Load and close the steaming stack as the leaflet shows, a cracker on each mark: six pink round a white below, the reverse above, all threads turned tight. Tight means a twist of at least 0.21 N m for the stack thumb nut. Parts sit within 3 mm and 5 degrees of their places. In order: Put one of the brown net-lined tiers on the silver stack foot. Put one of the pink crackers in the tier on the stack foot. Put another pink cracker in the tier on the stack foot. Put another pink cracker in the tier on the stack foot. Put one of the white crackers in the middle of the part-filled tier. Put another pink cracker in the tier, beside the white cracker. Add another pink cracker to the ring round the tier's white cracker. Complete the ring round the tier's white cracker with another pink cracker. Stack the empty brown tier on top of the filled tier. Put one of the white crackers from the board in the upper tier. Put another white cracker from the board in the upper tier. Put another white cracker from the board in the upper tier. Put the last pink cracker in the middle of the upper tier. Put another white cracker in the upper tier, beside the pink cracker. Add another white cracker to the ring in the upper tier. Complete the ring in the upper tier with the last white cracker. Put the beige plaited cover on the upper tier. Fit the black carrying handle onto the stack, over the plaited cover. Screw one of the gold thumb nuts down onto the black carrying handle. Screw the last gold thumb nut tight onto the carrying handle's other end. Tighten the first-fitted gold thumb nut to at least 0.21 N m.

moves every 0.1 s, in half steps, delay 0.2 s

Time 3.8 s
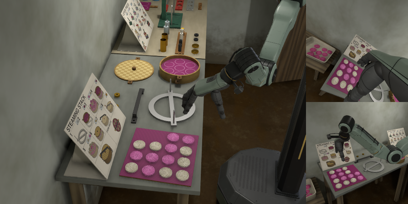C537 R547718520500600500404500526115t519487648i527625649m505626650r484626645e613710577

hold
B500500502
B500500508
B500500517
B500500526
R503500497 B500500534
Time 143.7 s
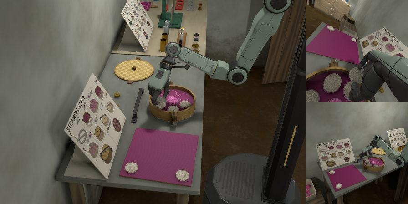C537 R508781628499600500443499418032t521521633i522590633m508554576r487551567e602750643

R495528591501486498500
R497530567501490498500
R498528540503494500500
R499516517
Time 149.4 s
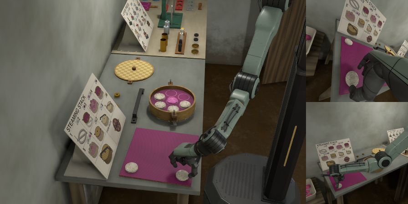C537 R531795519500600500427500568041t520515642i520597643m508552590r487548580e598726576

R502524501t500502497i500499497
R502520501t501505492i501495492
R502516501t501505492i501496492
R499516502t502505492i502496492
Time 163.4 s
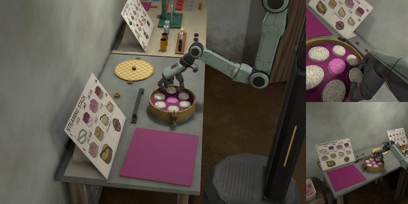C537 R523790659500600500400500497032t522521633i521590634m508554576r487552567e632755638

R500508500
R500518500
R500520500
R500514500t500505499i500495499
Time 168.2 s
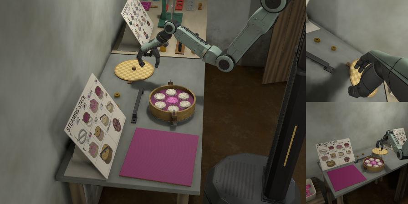C537 R491775704501600499403501523056t520516649i530592650m508590650r487548580e594744660

R444524578503514503500t500499500i500499500m500499500
R448526574503514503500t500508499i500495499m500493499r500500498
R454528563503512503500t500501500i500498500m500499500r500501500
R461528554503510503500i501500500
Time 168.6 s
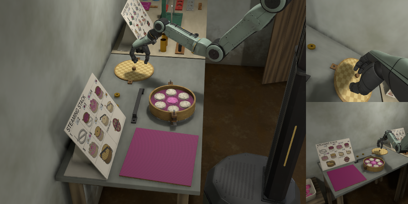C537 R478781723501600499406501535041t520524649i530585650m508583650r487548579e579732672

R466530547503508503500t501511498i500495499m500496499r500500499
R475536534502506501500t500501500i500501500m500501500r500499500
R486542517t499500500i500501500
R496530505t499496501i500503501r500500501
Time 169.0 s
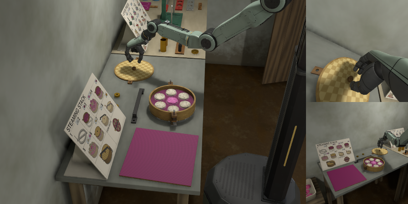C537 R470787734501600499409501541029t520533648i531581649m508580649r487548579e571722679

hold
hold
R498500499
hold
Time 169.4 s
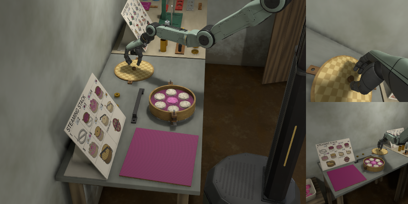C537 R470791735500600499409501541036t519529649i531584650m508584649r487548580e570721680

hold
R500516500
R501530498
R500534500
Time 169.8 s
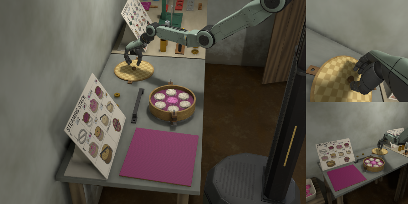C537 R470792735500600500409500541036t519529649i531584650m508584650r487548580e570721680

R500532500t500502500i500498500m500499500
R500522500t500504500i500496500m500496500
R500508500t501507499i500496499m500498499r500500499
Rt500501500i500498500m501500500r499500500
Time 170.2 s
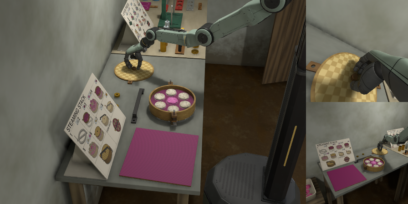C537 R470799735500600499409501541034t519530649i531582650m508583650r487548580e568719681

Rm500501500r500500501
Rt500506499i500497500m500497500r500500499
Rt499500500i500499500m500500501r501500500
Rt500503501i500496500m500497501
R500500500t500497500i500495500m500496500r500500501
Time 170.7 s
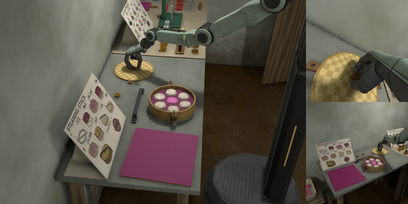C537 R470799735500600500409500541028t520533648i531579650m508581649r486548580e568718681

Rt500498500i500495500m500495500
Rt500498500i500495500m500495500
Ri500495500m500495500
Ri500500499m500495500
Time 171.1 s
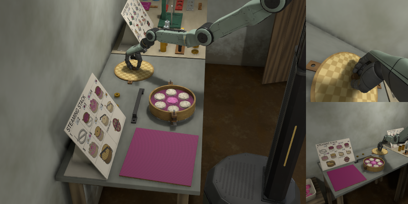C537 R470799735500600500409500541023t519533648i531574650m508576650r487548580e568718681

Ri500501500m500495500
Ri500502500m500495500
Rm500495500
Rt501508498i499496499m500497498r500500499
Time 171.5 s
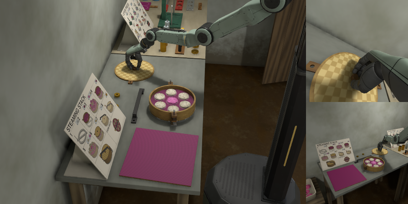C537 R470799735500600500409500541020t519533649i531572650m508571650r487548580e568718681

Rt501517496i499492498m499494497r500500497
Rt502525492i498489496m499490494r500500496
Rt502522493r500500496
Rt501519495m500491496r500500496
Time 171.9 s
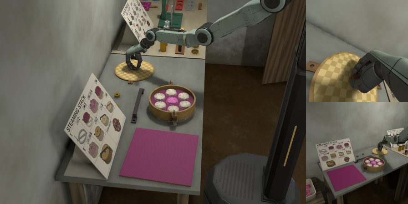C537 R470799735500600500409500541015t520535648i530571650m508568650r487548579e568718681

Rt501518495r500500497
Rm500492496r500500497
Rr500501497
R498488499
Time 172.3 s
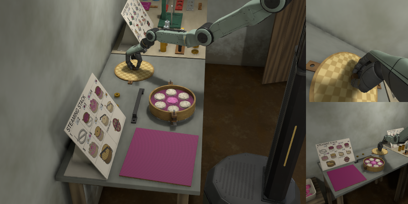C537 R470799735500600500409500541014t520536648i530571649m508567649r487548574e568718681

R498468499502500501500r500501497
R502450494
R512440482
R518438468t501522493i498488496m499490495r500502498
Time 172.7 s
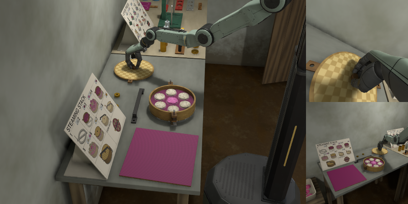C537 R469796735500600500409500541014t520536648i530571649m508567649r487550570e569720680

R527446455500498500500t502525492i498487496m499488495
R533456444500496500500t502526491i498486495m499488494
R538458438498496499500
R540454432498496499500
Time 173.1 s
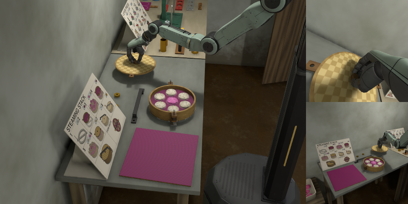C537 R473784728499600501409498540013t520537648i531571650m508568649r487551568e576729674

R544454425498496499500
R547458417498496499500
R549460411498496499500
R552464411497496497500
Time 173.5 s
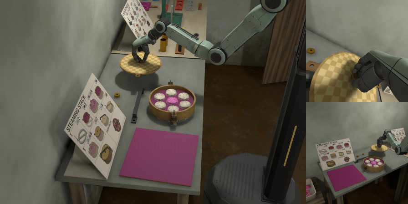C537 R483773711498600501407498538013t520537648i531571650m508567650r487552567e588741662

R552470411498494496500
R553478409
R552484408498496499500
R553488406498494499500
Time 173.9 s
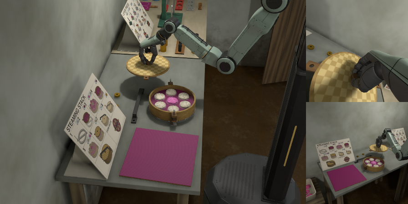C537 R493766694498600501406498535013t520537648i531571650m508567650r487552567e595746655

R553494406498494499500
R553502406497494497500
R555510408
R555514408498496499500
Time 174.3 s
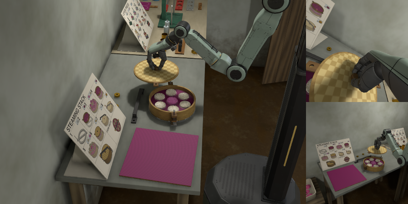C537 R505763674498600501405498532013t520537648i531571650m508567650r487552567e606751646

R553520409498494499500
R552526408498494499500
R544528420498496499500
R533526444
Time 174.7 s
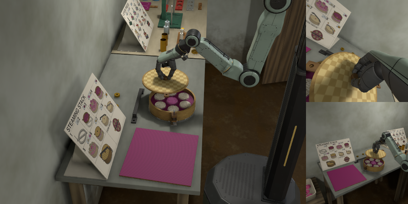C537 R518767651498600501404498528013t520537648i531571650m508567650r487552567e624754638

R518520468498498499500
R507510488
hold
R500500500
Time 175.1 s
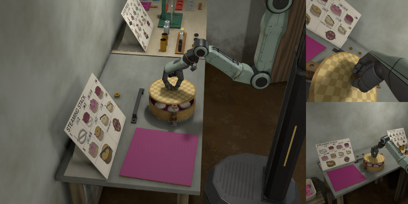C537 R524772640499600501404499527013t520537648i531571650m508567650r487552567e632755638

hold
hold
R499506502503502500500
R497514503506502499500
R499514502
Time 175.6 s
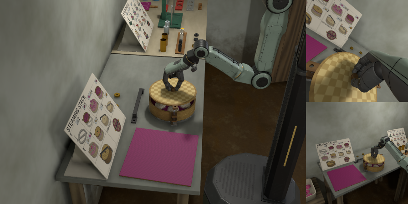C537 R524772640499600501404499527013t520537648i531571650m508567650r487552567e632755638

R499510502
R499510502
R497510500
R498506499500498500500
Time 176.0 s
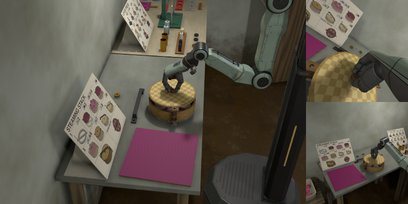C537 R524775641499600503404499527013t520537648i531571650m508567650r487552567e632755638

hold
R504500501499502502500t501525491i497485494m499489495
R506502502499506502500
R504502501
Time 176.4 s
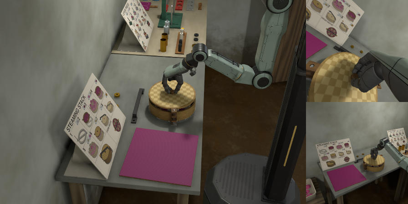C537 R523776641499600503404499526013t520537648i531571650m508567649r487552567e633755638

hold
R498502499498498499500
R497504500
hold
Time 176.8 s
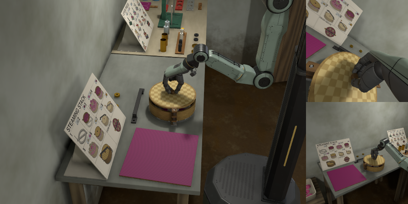C537 R524777641499600502404498529013t519537648i531571650m508567650r487552567e634755638

hold
hold
R500502500
R497504500500502500500
R498504499
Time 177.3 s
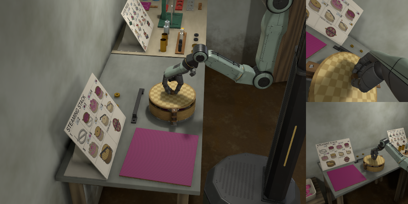C537 R524778641499600502404499528013t519537648i531571650m508567650r487552567e634755638

R501502498
hold
R504502501
R503500503
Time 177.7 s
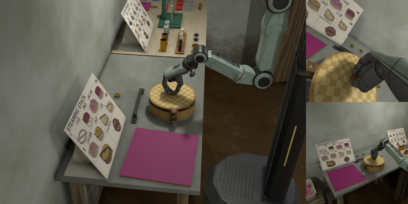C537 R524778641499600502404499529013t519537648i531571650m508567650r487552567e634755638

R499500504
R499504502
R498504499
R500504500
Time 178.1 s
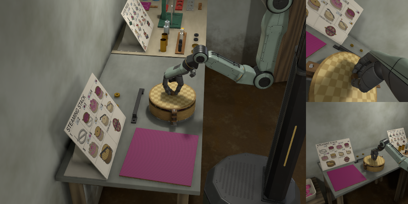C537 R524779641499600502404499529013t519537648i531571650m508567650r487552567e634755638

hold
R500498500
hold
hold
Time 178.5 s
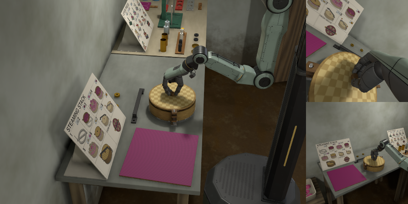C537 R524780641499600502404499529013t519537648i531571650m508567650r487552567e634755638

hold
R498504499
R500508497
R501510498i497484493m499490495
R500510500502500501500t502519494i497488495m500492496
Rt501507499i499496499m500497499
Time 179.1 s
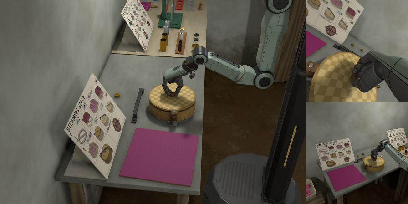C537 R524781641499600502404499529013t519537648i531571650m508567650r487552567e635755638

Rt500499500i500501500m500501500
R501498498
Ri500501500m500501500
Rt500500499m500501500
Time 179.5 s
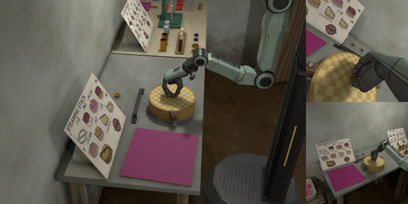C537 R524782641499600502404498529016t519535649i531572650m508568650r487552567e635755638

Rt500498500i500503500m500503500
Rt500494500i500508500m500509500r500499503
Rt500492501i500509500m500513500r500499506
Rt500496500i500506500m500509500r500499506
R500492500498500499500t501500500r500499507
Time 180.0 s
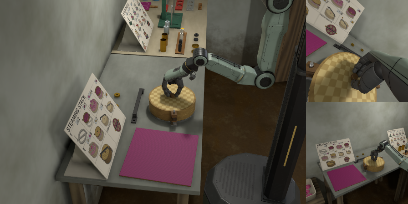C537 R524782640499600502404498529027t519531648i531578650m508575650r487551569e635755638

R500482500t500502500r500499506
R499474502497500500500t500502500r500498505
R500474503
R500482503
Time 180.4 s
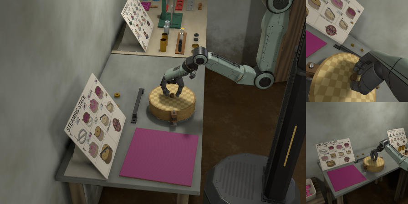C537 R524779640499600502404499529033t519530649i531582650m508582650r487549578e634755638

R500494500498500499500
hold
hold
R498498499t500499500m500501500
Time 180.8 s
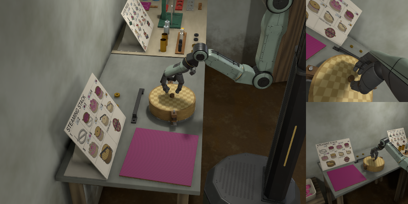C537 R524776641499600500404499529033t519530648i531582650m508582650r487548579e633755638

R487486500t500498500i500502500m500502500
R469476503500496500500
R437484508500492500500
R410496512500490500500
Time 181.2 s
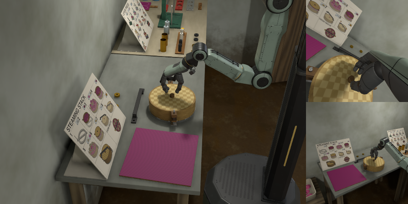C537 R522774641499600500404499529035t519529648i531583650m508583650r487548579e628754638

R396502513500490500500
R395504512500488500500
R396506513500488500500
R402514513500488503500
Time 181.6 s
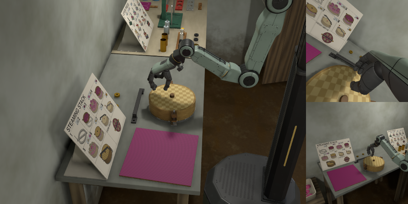C537 R505773643500600500403500522036t519528648i531584650m508584650r487548579e613753638

R416540511500490503500
R436562509500494503500
R463564504
R487552500500498503500
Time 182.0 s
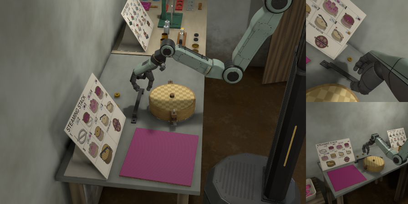C537 R484778646501600500401501513037t519528648i531584650m508584650r487548579e595747640

R498530499
hold
hold
hold
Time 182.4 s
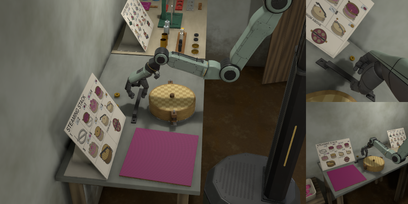C537 R479789646500600500401500512037t519528648i531584650m508584650r487548579e594747641

R500516500
R500530500
R502536501
R500532500t500502500i500498500m500498500
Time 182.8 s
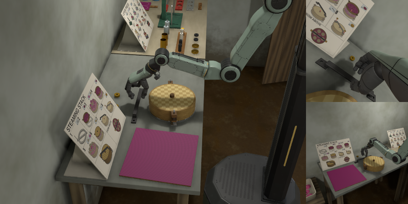C537 R479791646500600500401500512037t519528648i531584650m508584650r487548579e594747641

R500520500t500505500i500495500m500495500
R500508500m500495500
Rt500504500i500495500m500495500
Rt500504500i500495500m500495500
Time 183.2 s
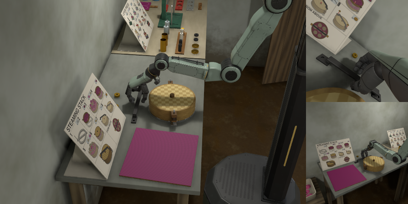C537 R479797646500600500401500512030t519531648i531581650m508580650r487548579e595747641

Ri500495500m500495500
Rt500504500i499495500m500494500
Rt500504500i499495500m500494500
Rt500499500i500494500m500499499
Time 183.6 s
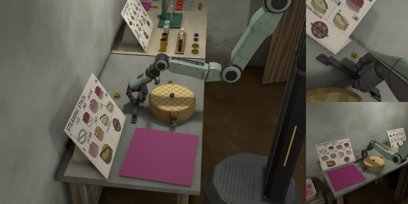C537 R479797646500600500401500512021t519536648i531575650m508575650r487548579e595747641

Rt500502499i500499499m500498498
Rt501507498i500498499m500497498r500501498
R500498500t501512497i499498498m500495498r500500496
R500480500i499496499
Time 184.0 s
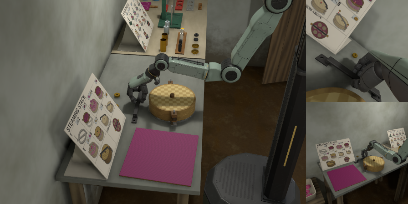C537 R479797646500600500401500512018t519535649i531572650m508572649r487548579e595747641

R500456500r500500497
R500434500r500500497
R506420499r500500497
R532422495500498500500r500501497
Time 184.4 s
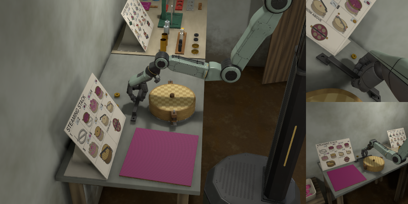C537 R479791646500600500401500512016t520537648i531572650m508572649r487548575e594747641

R560430492500494500500r500501497
R586448490500492497500
R598462487500490497500r500501497
R604472487500490497500
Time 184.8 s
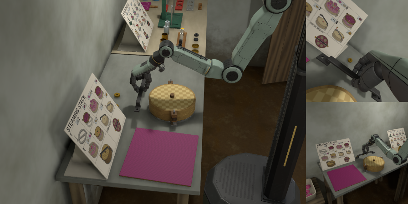C537 R486776645499600500400499510016t520537648i531572650m508572649r487549571e598748640

R604474487500490497500
R601476487500490497500r500502499
R595480487500490497500
R569502492500492497500
